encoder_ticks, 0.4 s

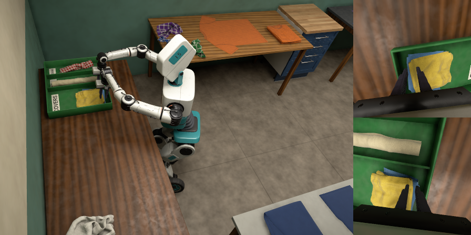R joints 99 24 -99 56 100 -82 -81, 632 -187 74, 11 9 -99, -91 -39 -14, 22. L joints 95 -6 -89 50 87 -84 -11, 584 -71 76, 18 -8 -98, 91 38 14, 30. Torso joints 261. Base. Camera 145 1422 1606, -6 -67 -74, -99 -5 12
3170,2323,925,2690,3189,1114,1122,22,3123,1976,1038,2616,3035,1094,1920,30,261,0,0,2048

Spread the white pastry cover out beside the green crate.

3204,2307,952,2653,3192,1076,1106,43,3167,1985,1062,2617,3038,1051,1910,44,261,0,0,2048
